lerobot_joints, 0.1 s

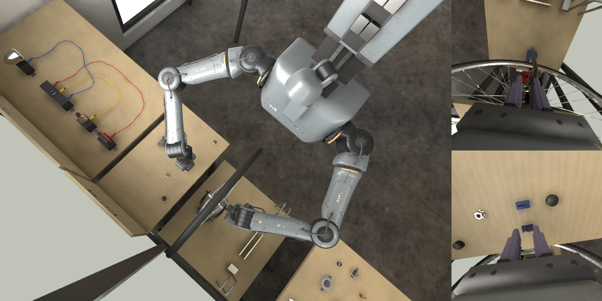R joints 61 44 -89 94 -70 -20 45, 436 -234 55, 0 4 -100, -100 -1 0, 27. L joints 77 26 -102 90 -67 -8 62, 473 98 109, 0 -11 -99, 100 0 0, 21. Torso joints 567. Base. Camera 647 12 1458, -28 -10 -95, -66 74 11
{"right_j1.pos": 61.1, "right_j2.pos": 44.1, "right_j3.pos": -89.1, "right_j4.pos": 94.0, "right_j5.pos": -69.8, "right_j6.pos": -20.1, "right_j7.pos": 45.0, "right_grip.pos": 29, "left_j1.pos": 77.3, "left_j2.pos": 26.1, "left_j3.pos": -102.1, "left_j4.pos": 89.6, "left_j5.pos": -66.6, "left_j6.pos": -8.4, "left_j7.pos": 61.9, "left_grip.pos": 22, "t1.pos": 567.1, "forward.pos": 0.0, "left.pos": 0.0, "turn_left.pos": 0.0}

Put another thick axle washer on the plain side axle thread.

{"right_j1.pos": 60.7, "right_j2.pos": 43.8, "right_j3.pos": -89.3, "right_j4.pos": 93.3, "right_j5.pos": -69.0, "right_j6.pos": -20.3, "right_j7.pos": 44.4, "right_grip.pos": 29, "left_j1.pos": 77.3, "left_j2.pos": 26.1, "left_j3.pos": -102.1, "left_j4.pos": 89.6, "left_j5.pos": -66.6, "left_j6.pos": -8.4, "left_j7.pos": 61.9, "left_grip.pos": 0, "t1.pos": 567.1, "forward.pos": 0.0, "left.pos": -0.1, "turn_left.pos": 0.0}
